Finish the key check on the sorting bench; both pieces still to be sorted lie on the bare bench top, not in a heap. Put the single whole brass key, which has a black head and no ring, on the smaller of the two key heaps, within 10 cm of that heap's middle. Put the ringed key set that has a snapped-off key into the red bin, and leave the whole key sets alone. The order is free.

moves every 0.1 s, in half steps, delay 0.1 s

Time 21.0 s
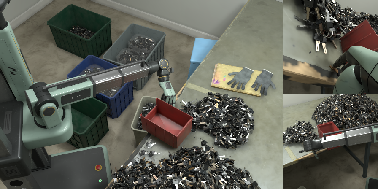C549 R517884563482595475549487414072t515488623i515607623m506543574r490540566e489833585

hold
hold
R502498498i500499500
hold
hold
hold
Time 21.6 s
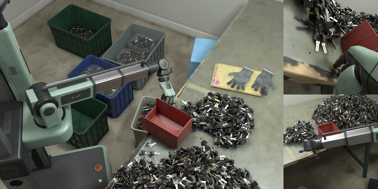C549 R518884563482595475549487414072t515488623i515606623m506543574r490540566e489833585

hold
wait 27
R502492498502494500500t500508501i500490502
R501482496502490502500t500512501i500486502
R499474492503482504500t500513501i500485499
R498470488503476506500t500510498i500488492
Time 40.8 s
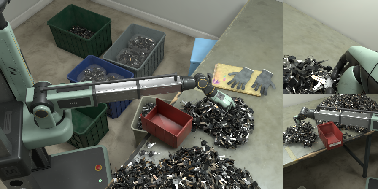C549 R593857529519598504584486447009t517530607i518563608m507544564r490542557e534811535

R519540491498500527500
R513544492499500518500
R507540495
R504532497499500506500
hold
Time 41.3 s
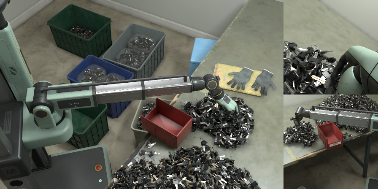C549 R596864528503600503585499447009t517530607i518563608m507544564r490542557e544813534

R500508500
R500502500
hold
hold
hold
Rt500501500i501497499
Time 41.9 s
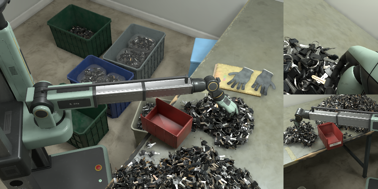C549 R596867527501600502585500447009t517530607i518563608m507544564r490542557e545815535

Rt501500500i500499500
Rt500499500i500501500
hold
Rt500498500i500502500
Rt499496500i499504500m500499504r500499504
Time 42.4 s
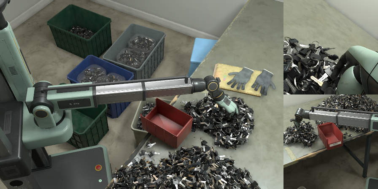C549 R596867527501600502585500447010t518529607i518564608m507544564r490542557e545815535

Rt499497500m500500506r500499505
Rm500500506r500498506
Rm500500505r500499505
Rm500500504
R500490498r500500502
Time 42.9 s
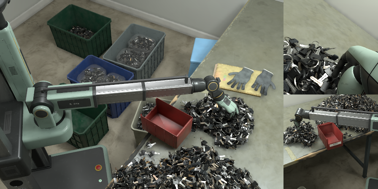C549 R596867527501600502585500447015t517526607i517568608m507544572r490540565e545815535

R500476498
R498456498500502498500
R494438499502502498500
R485426496501506494500
R473420494502510488500
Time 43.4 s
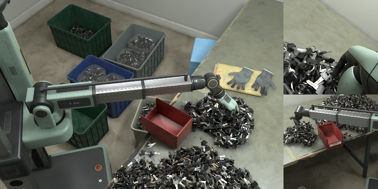C549 R596860527502600503584500446015t517526607i517568608m507544574r490540566e545811535

R460426492503512481500
R454440491503514479500
R460458490501512482500
R475476494
R487490496501504494500
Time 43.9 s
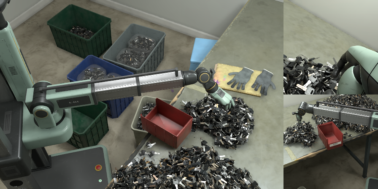C549 R589848526514599504579491440015t517526607i517568608m507544574r490540566e534802534

R496496499
hold
hold
R468496491504510499500t500502500i500498500
R434492482510520500500t501505500i501495500
R401488473516532499500i501495500
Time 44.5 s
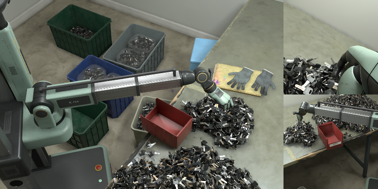C549 R587847525516599504578490438015t517526607i517567608m507544574r490540566e531801534

R382486468520538499500i501496500
R369484466520542499500t500502500i500498500
R361484463520544499500
R356484462520546499500t500499499i500498499
R356486462520546499500t500502498i500496498m500500499r500500498
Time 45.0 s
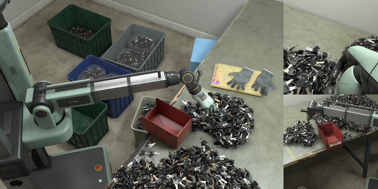C549 R565845520519597512560499420007t517531607i518562608m507544574r490540566e511798530

R357488464520546499500t500501500i499500500m500500501r500500501
R359490466518548501500t500502500i500499500m499500500r500501500
R359492466518548501500t500500501i500502501m500500501r500500501
R359496466517548503500
R357500466517548503500
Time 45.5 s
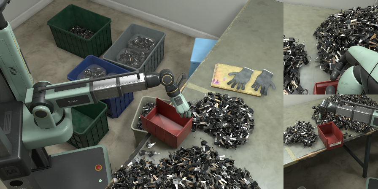C549 R536842512525595519531510406004t517533606i518560607m506544574r490541566e487795525

R357504466517548503500
R357508466517548503500
R357514468515548506500
R358520470515548506500
R360526472515546508500
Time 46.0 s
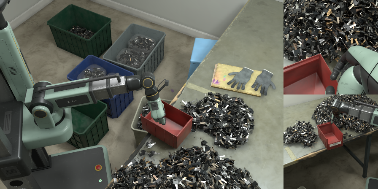C549 R508843505530593521499522402005t517532607i518562608m507544574r490540566e465794520

R368528472515544506500
R380530474513540506500
R398528480511534504500
R414524483511528504500
R444516489507518503500
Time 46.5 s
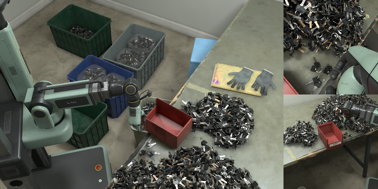C549 R482849500533592521470531410005t517532607i518562608m507544574r490540566e446797515

hold
hold
hold
hold
hold
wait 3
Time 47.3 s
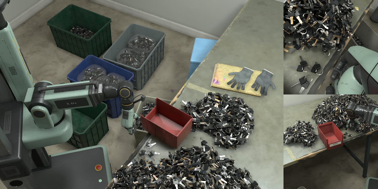C549 R475851498533592521463533413005t517532607i518562608m507544574r490540566e440798513

R500518486494506503500
R498538472489512508500
R497560458482518513500
R496572448478522516500
R495578444477526518500
R493578444475526520500
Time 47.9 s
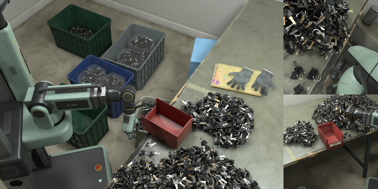C549 R474858493530595511454524414005t517532607i518562608m507544574r490540566e444805512

R494568452477526520500
R496556462481522519500
R500548472484518517500
R501542480488514512500
R500528488
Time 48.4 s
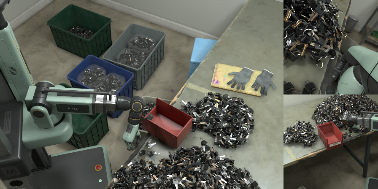C549 R473872483518598493439505421005t517532607i518562608m507544574r490540566e453818511

R501514494497504505500
R500504498498502502500
hold
hold
hold
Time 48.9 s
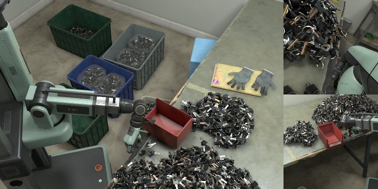C549 R473876481514598488436500424005t517532607i518562608m507544574r490540566e456822511

R506516497
R509534494
R509548493500500502500
R507550495
R504542497
R502532500
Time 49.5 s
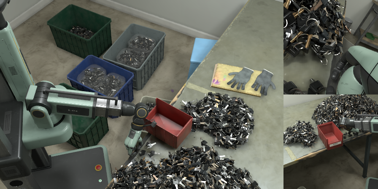C549 R474882480513598488436500424005t517532607i518562608m507544574r490540566e458827510

hold
hold
hold
Rt500501500i500498500
Rt500505500i500495500
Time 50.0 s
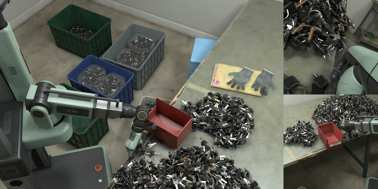C549 R474886480513598488435500424005t518533606i518562608m507544574r490540566e458830510

hold
Rt500499500i501495500
Ri501495500
hold
Ri500500501
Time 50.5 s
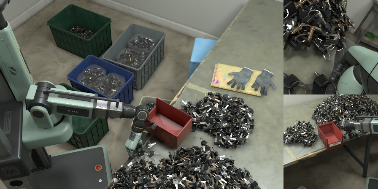C549 R474886480513598488435500424000t518535606i519555607m507544574r490540566e458831510

Rt500502500i500499500m500500499r500500499
Rt500505499i500497498m500500497r500500497
Rt500506498i500495497
R502498500t500506498m500500497r500500497
R502488500500498500500t500502500i500498500m500500497r500500497
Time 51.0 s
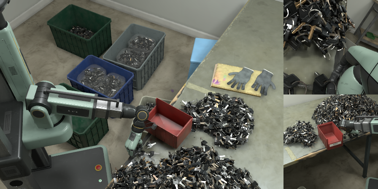C549 R474886480513598488435500424000t518538605i519551606m507544572r490540564e458831510

R504472501500496500500t500500501i500500501m500500497
R507452505496492499500t500501500i500499500m500500497r500501497
R509434509493488497500i500498500m500500497
R517414516489480496500r500501499
R524396523485472494500t500502500
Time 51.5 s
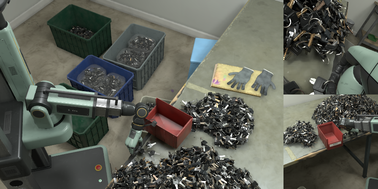C549 R475880481514598488438499421000t518539605i520550606m507544567r490541559e457826511

R529382530481464493500t500503499i500498499
R534374537478460491500t500504499r500501499
R539372540478456491500t500505498i500497498m500501498r500501498
R542374546478456489500i501496498
R547376551478456489500t501506497i501496497m500501498r500501498
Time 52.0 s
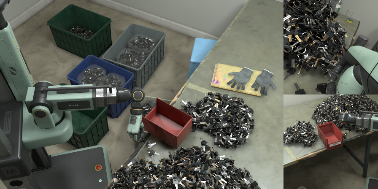C549 R481857486523595480458491410000t518540606i519550607m507544566r490542558e453811520

R552378557478456489500i501495497m500500498
R559386566480456491500
R567400574481456495500
R576430585484456501500
R584468594485456504500
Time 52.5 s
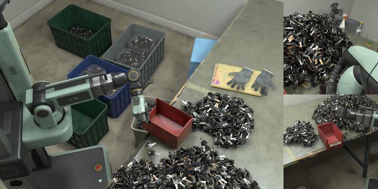C549 R491834498535591476485480403000t518540606i519550607m507545563r490543556e450797531

R584518592485456508500
R580560582485458510500
R569594566487460510500
R557612552489462508500
R542612538493468505500
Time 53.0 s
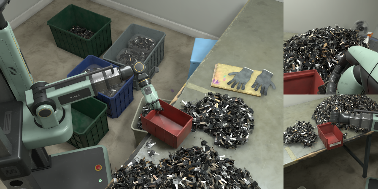C549 R507837515537590477515470406000t518540606i519550607m507545563r490543556e457802544

R528604526494474503500
R519586515498482502500
R511570506500488500500
R507546503500494500500
Ri501496497
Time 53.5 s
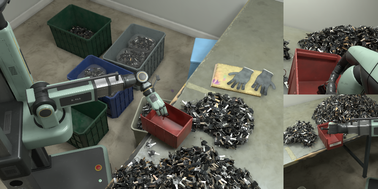C549 R513856521538590479531466411000t518540606i519550607m507545563r490543556e458818546

Rt500503499i500498499
Rm500500502r500499501
Rr500499502
Rm499500503
R498508500r500499502
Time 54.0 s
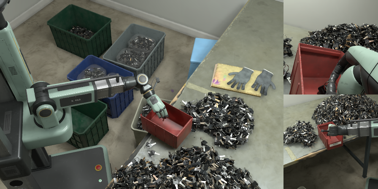C549 R513860521539590480532466412000t518540606i519550607m507545564r490542557e458821546

R494522501
R490534504502498500500
R491540506m500500501
R491538506
R493532505
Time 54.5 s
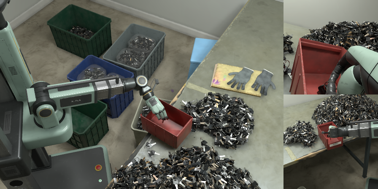C549 R512864521539590480533467412000t518540606i519550607m506544566r490541559e457824546

R494526503
R496520503
R498512502
hold
R500502500500500502500
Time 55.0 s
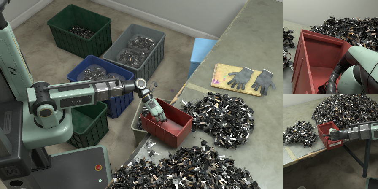C549 R511869522539590481533467412000t518540606i519550607m506544566r490541559e456829546

hold
hold
hold
Ri500499499
Rt500499499i500503499m500500502r500500502
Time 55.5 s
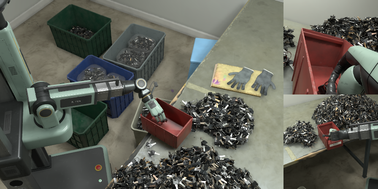C549 R511870522538590481533467412000t518540606i519550607m506544566r490541559e456829546

Rt500493500i499510500m500498504r500499505
Rt500489501i498514501m500500503r500499506
Rt500489502i498512501m500500502r500499505
Rm500500502
Rt500498500m500500502
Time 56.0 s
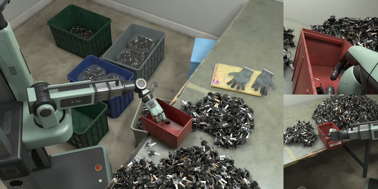C549 R511870522538590481533467412008t518531607i518563608m506544570r490540565e456829546

Rt500500499m500500504
Rm500500502
Rm500500502
hold
hold
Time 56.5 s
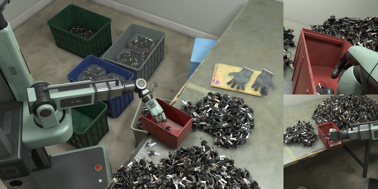C549 R511870522538590481533467412011t518529607i517566608m506543574r490540566e456829546

R500482500t500496500i500503500
R500464500t499493502i499506500
R500440500t499490501i499509500
R500422500t498491501i499509500
R496406501498500498500t498495499
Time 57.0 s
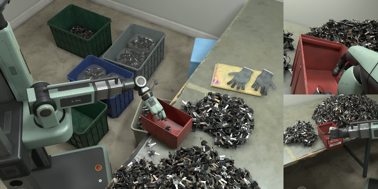C549 R511864522538590481533467412023t517520608i516573608m506543574r490540566e456825546

R493396505496500499500t499498499
R483388511491498497500t500499499
R474386516487498496500
R469394519485496496500
R467406521483496497500
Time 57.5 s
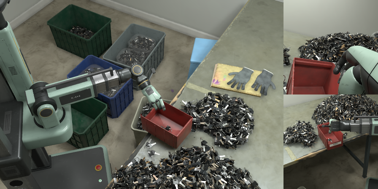C549 R508843524540589477533463413029t516516607i516578608m506543574r490540566e453810548

R469422521485496496500
R471436519487496496500
R480458511491498495500
hold
hold
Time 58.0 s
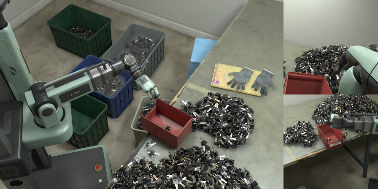C549 R502829527543585471534454418029t516516607i516578608m506543574r490540566e446801552

R500498500498500500500
hold
hold
hold
hold
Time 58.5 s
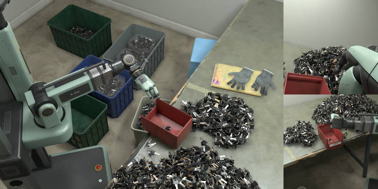C549 R502828528543585470534454418029t516516607i516578608m506543574r490540566e445801552

hold
hold
hold
hold
hold
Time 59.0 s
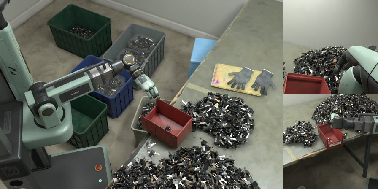C549 R502828528543585470534453418029t516516607i516578608m506543574r490540566e445801552

done
